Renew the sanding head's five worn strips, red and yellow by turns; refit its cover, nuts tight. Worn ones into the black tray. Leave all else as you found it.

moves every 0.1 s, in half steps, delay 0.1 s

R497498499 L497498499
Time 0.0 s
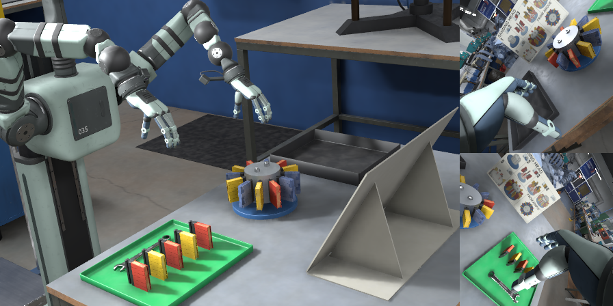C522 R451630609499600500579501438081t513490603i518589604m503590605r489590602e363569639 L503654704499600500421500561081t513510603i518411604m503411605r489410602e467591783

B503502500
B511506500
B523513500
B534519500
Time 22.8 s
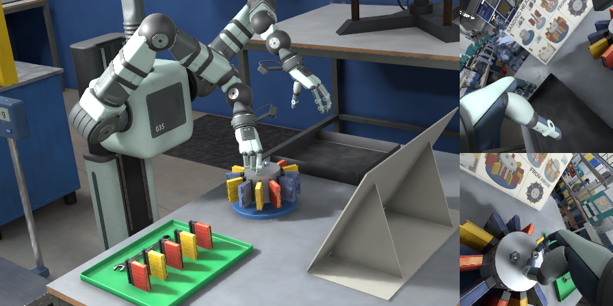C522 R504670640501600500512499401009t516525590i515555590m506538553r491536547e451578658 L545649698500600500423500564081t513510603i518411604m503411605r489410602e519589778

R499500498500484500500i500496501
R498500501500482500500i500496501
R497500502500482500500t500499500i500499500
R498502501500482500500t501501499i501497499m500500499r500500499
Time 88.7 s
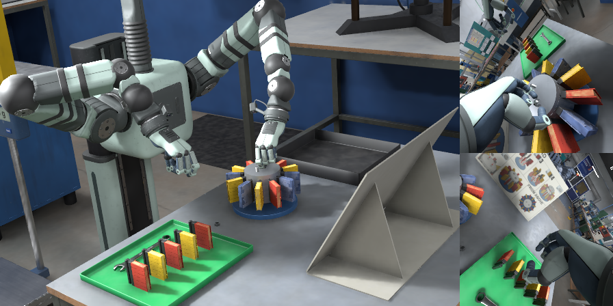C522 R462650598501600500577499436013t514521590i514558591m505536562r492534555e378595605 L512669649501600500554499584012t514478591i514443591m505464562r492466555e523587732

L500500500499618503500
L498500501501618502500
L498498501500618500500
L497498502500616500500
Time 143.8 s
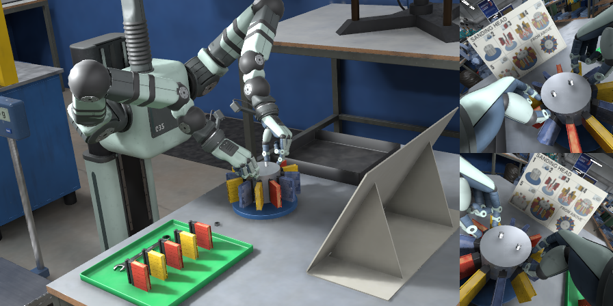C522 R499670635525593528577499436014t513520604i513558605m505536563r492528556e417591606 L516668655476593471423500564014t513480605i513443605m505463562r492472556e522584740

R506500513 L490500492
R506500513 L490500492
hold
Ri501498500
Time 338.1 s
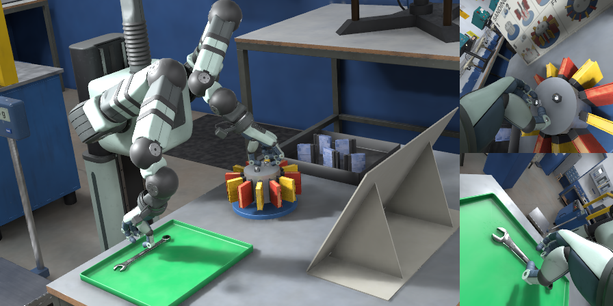C522 R433688591501600500424501565015t514520591i514559591m506537562r492534555e457599630 L511669648500600500400500510013t515478590i514442592m506464562r491466556e492580703

L499500503500488500500
L499500503
hold
Li500500501
L499500503500506500500t500496500i500504500
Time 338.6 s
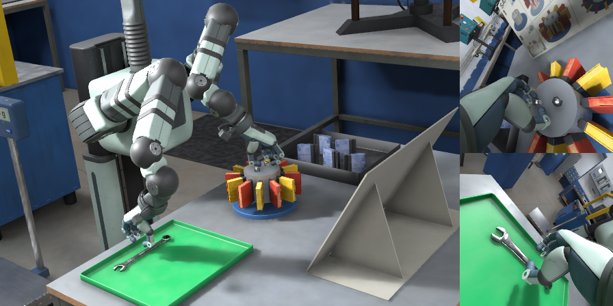C522 R433687591501600500424501565015t514520591i514559591m506537562r492534555e457599630 L511669648500600500400500500013t515478590i514442592m506464562r491466556e489582700

L499500503500510500500i501505500
L502500503500512500500i501506500
L501500502500512500500t500498501i500501500
L498500501501512502500
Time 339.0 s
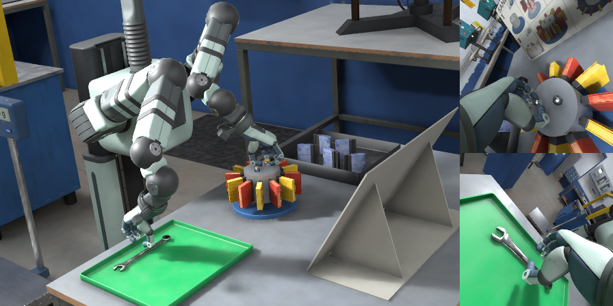C522 R433687591501600500424501565015t514520591i514559591m506537562r492534555e457599630 L512669649501600500400501506007t515475590i515446592m506464562r491466556e490581701

L497500502498514501500t500498500
L499500503500528500500t500498500i500499500
L500500504500546500500t500497500
L503500505500574500500
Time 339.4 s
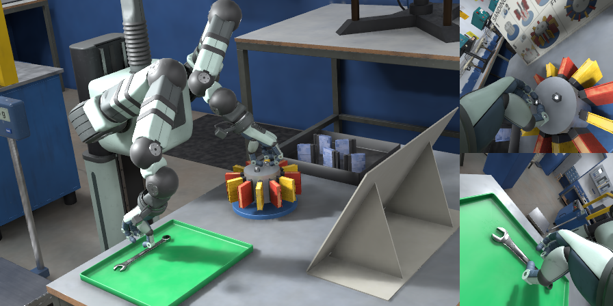C522 R433688591501600500424501565015t514520591i514559591m506537562r492534555e457599630 L511669648500600500402500520006t515473591i515446592m506464562r491466556e492580704

L503500505501600502500t500497500
L503500505501610502500t500502499i500501500e599506596
L503502505499610503500t500499498i500503499r500500499e587514592
L502502503499608503500t500497497i501505498m500500498r500500497e556510576
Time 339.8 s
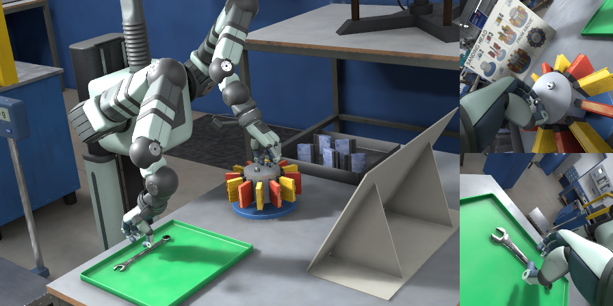C522 R433687591501600500424501565015t514520591i514559591m506537562r492534555e457599630 L511669649500600501435499576004t515471591i515446591m506464562r491466556e507578719

L499500503500610500500t500495498i501506498m500500497
L498500501500614500500r500500498
L501500502499618503500m500500497r500500498
L501500502499618503500i501505498r500500498
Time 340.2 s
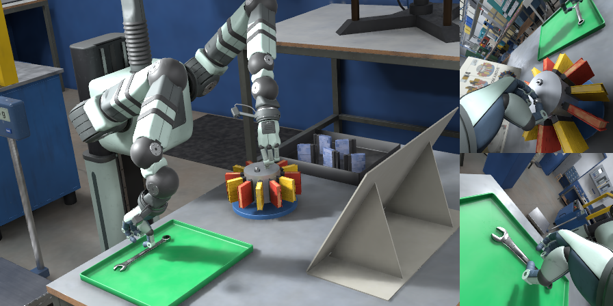C522 R433687591501600500424501565015t514520591i514559591m506537562r492534555e457599629 L512670649501600501511499599001t514470589i515448591m506464559r491466553e518582732

L501500502500618500500t501496498m500500497r500500498
L499500503500618500500i501506498r500500498
L499500503501618502500m500500497r500499498
L499500503501616502500r500499498
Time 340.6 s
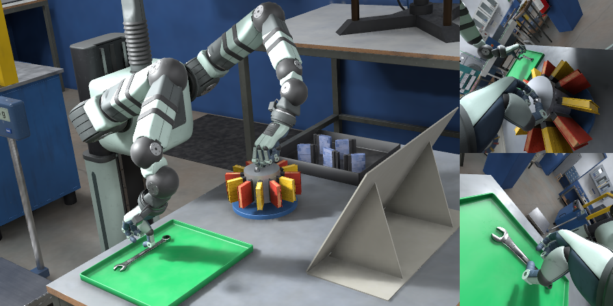C522 R433687591501600500424501565015t514520591i514559591m506537562r492534555e457599630 L513670648500600500584500555001t515469589i515448591m506464556r491466550e521589723

L499500503500616500500t501497499m500500498r500499498
L499500503500618500500m500499499r500499498
L498500504500618500500m500499499
L498500504500608500500
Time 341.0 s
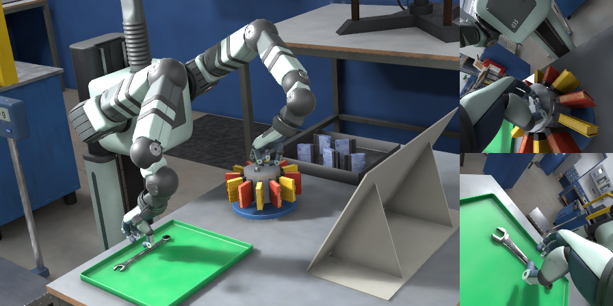C522 R433687591501600500424501565015t514520591i514559591m506537562r492534555e457599630 L512670648500600500596500471001t515469589i515448591m506463554r491465548e514597704

L500500504502592499500t501496498r500499499
L500500504502572499500t501495498
L500500504500552500500
L500500504500534500500
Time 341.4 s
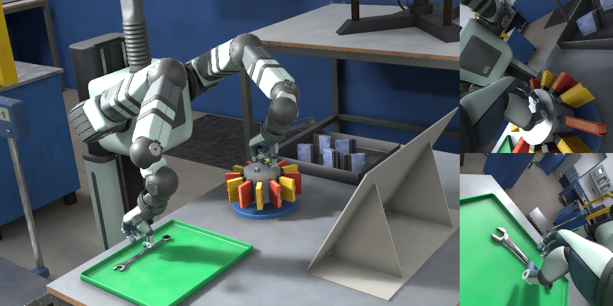C522 R433687591501600500424501565015t514520591i514559591m506537562r492534555e457599630 L512669648500600500554500416002t515470590i515448591m506463553r491464547e504603692

hold
hold
Le496498498
hold
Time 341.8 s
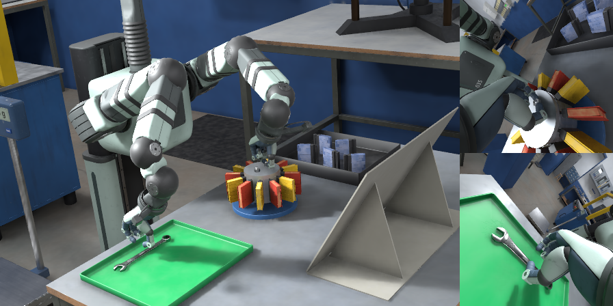C522 R433687591501600500424501565015t514520591i514559591m506537562r492534555e457599630 L512669648500600501540501408002t515470590i515449591m506463553r491464546e501603690

Le492496498
Lt501496498i501505498
Lt500499499i500502499
L500500504498496501500t500501500i500499500
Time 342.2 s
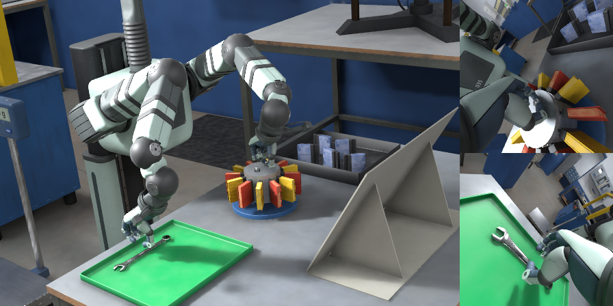C522 R433688591501600500424501565015t514520591i514559591m506537562r492534555e457599630 L512669648500600501540501408002t515470590i515449591m506463553r491464546e499601690

L500500504498478501500
L501500502499452498500i500499500
L502500503499422498500t501501500i500499500
L500500504500398500500t500503500i499497500
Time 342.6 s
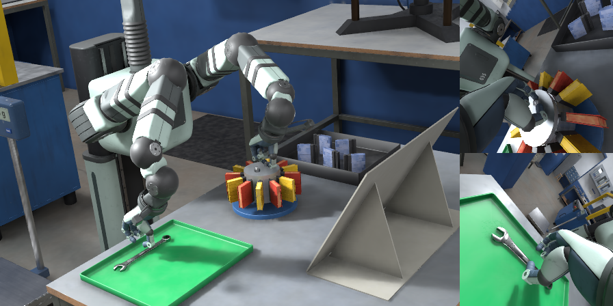C522 R433687591501600500424501565015t514520591i514559591m506537562r492534555e457599630 L512670648500600500555500416004t514471590i515447591m506463553r491464546e502601692

L500498504500386500500t500505500i499495500
L500498504500382500500i499495501
L500498504499382498500i499496501
L498498504499384498500
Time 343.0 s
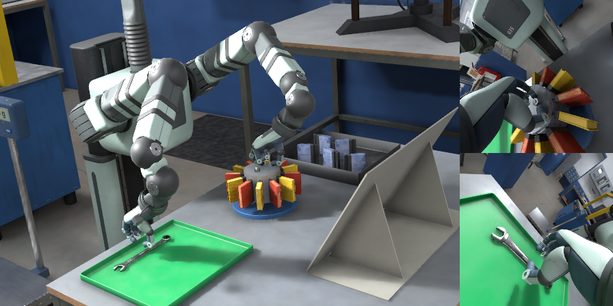C522 R433687591501600500424501565015t514520591i514559591m506537562r492534555e457599630 L513670648500600501599500483010t514475590i514444590m506463553r491464546e515596706

L498500504497384499500t500499500e543480596
L499500503497384499500t500499500i500499501
L499500503499384498500
L498500501499384498500i500500501
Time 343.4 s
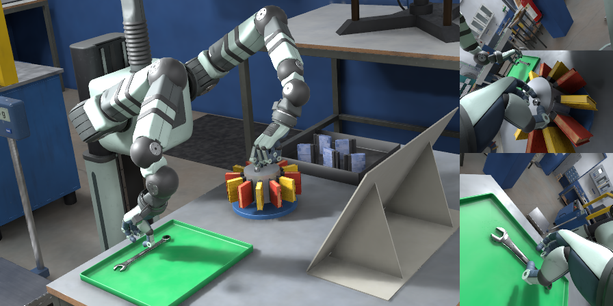C522 R433687591501600500424501565015t514520591i514559591m506537562r492534555e457599630 L512670649500600500576500564011t514475590i514442591m506463553r491464546e524590727

L498500501499382498500
L498500501499382498500e471468495
L497500499499386498500
L497500499499390498500
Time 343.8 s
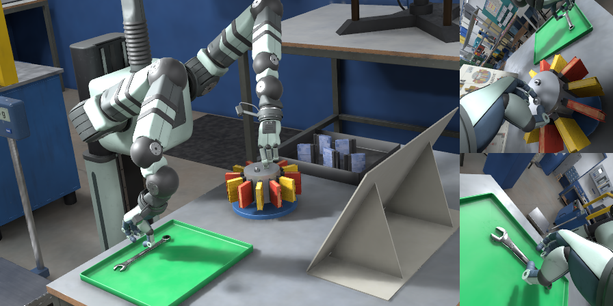C522 R433687592501600500424501565015t514520591i514559591m506537562r492534555e457599629 L512670649500600501500499600010t515475590i515443591m506463553r491464546e520584733

L497500499499392498500i499499501
L497500499500390500500
L499500498500386500500
L499500498499382498500
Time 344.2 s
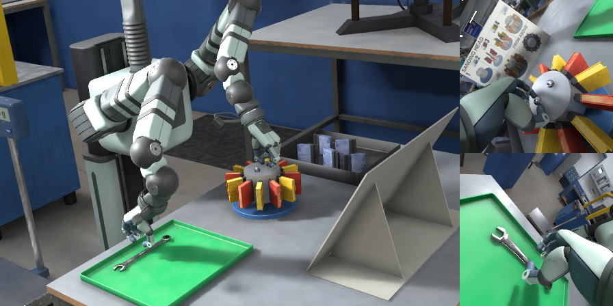C522 R433687591501600500424501565015t514520591i514559591m506537562r492534555e457599630 L512669649500600501427499569010t515475590i514443591m506463553r491464546e503576717

L497500499499402498500e439532420
L496500500499434498500
L498500504500464500500
hold
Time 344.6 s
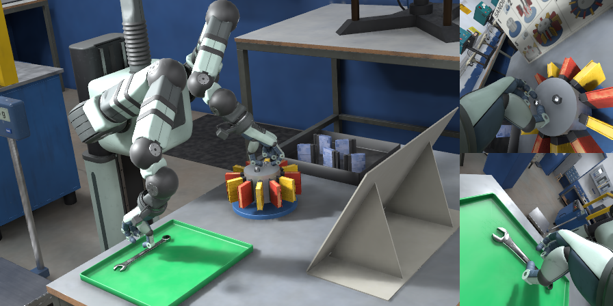C522 R433688591501600500424501565015t514520591i514559591m506537562r492534555e457599630 L511669648500600500400500506010t515475590i514442591m506463553r491464546e490581701

hold
Li500501500
Lt500502501i500500501m500501502r500501502
Lt500498501i500504500m500501509r500503509
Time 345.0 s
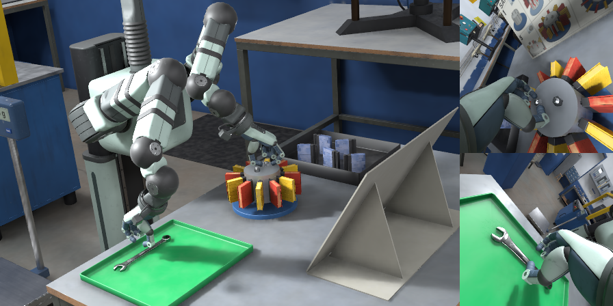C522 R433687591501600500424501565015t514520591i514559591m506537562r492534555e457599630 L511669649500600500400500500010t515475590i514443591m506463553r491464547e489582700

L499500503500502500500t500497500i500505500
L499500503500504500500t500496500i501505500
L499500503498506501500i500501500
L498500501498508501500i500499500
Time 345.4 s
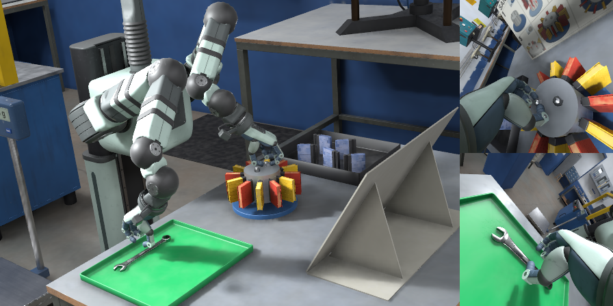C522 R433687591501600500424501565015t514520591i514559591m506537562r492534555e457599630 L512669649500600500400500502005t515472590i515446592m506464562r491467555e489581700

L498500501500512500500t500504500i500501500
L499500503500526500500t500501499i500503499r500500499
L500500504500546500500t500498498i501506498m500500498r500500498
L500500504500568500500t500495498i501506498m500500497r500500497
